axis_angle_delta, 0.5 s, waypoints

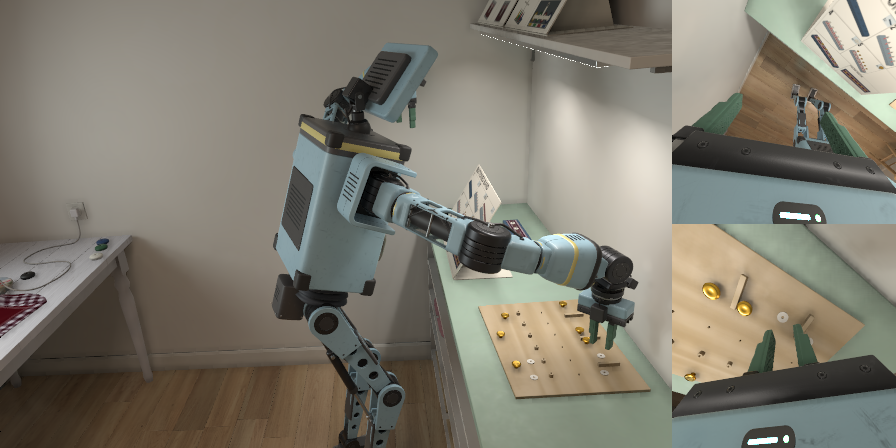R 441 -623 858, -1 0 -100, 40 -92 -1, 27. L 379 337 1249, 0 0 -100, 0 -100 0, 110. Base. Camera -431 -1497 1670, 24 89 -37, 95 -30 -10

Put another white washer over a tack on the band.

right position: 0.3 -0.4 -0.9; rotation: -0.90 -0.41 -0.18 0.3
left position: 0.0 0.0 0.0
base: 0.0 0.0 0.0
